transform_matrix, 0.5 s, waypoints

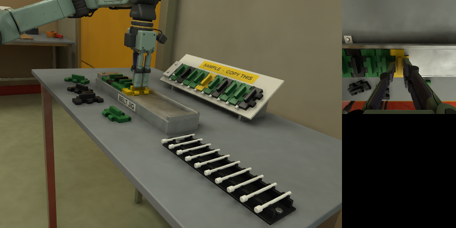R 609 -307 78, 0 0 -100, -1 -100 0, 20. Base. Camera 190 -1006 269, 59 73 -34, 80 -59 11
matrix: 1.000 -0.008 0.002 0.609 -0.008 -1.000 -0.002 -0.307 0.002 0.002 -1.000 0.078; gripper: 0.020
base: 0.000 0.000 0.000

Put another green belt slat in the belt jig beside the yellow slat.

matrix: 0.999 -0.036 0.003 0.656 -0.036 -0.999 0.005 -0.229 0.003 -0.005 -1.000 0.095; gripper: 0.030
